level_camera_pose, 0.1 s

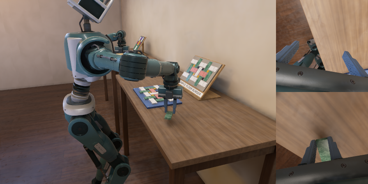R 145 431 858, 1 100 -1, 95 -1 -31, 29. L -132 333 1561, 0 100 1, 97 0 -24, 110. Base. Camera 485, -1 36 93, 100 3 0
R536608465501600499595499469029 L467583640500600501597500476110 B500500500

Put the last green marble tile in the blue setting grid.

R537608479500600500590500457001 L467583640500600500597500476110
